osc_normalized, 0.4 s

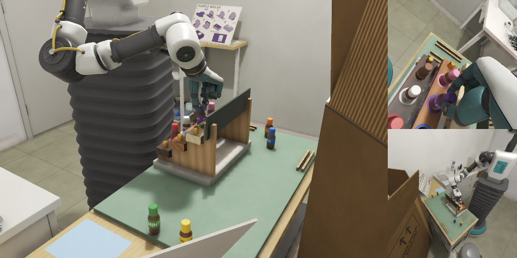R 355 -255 165, 0 0 -100, 29 96 0, 6, tips 15 31 124, 16 60 125, 7 45 62, -10 42 56, -22 42 51. Base. Camera 586 -1083 513, -27 86 -43, 96 29 0

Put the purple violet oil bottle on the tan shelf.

[-0.002, -0.001, -0.069, 0.000, 0.000, 0.000, 1.00, 0.000, 0.000, 0.000, 0.000, 0.000, 0.000, 0.000, 0.000, 0.000, 0.000, 0.000, 0.000, 0.000, 0.000, 0.000, 0.000, 0.000, 0.000]
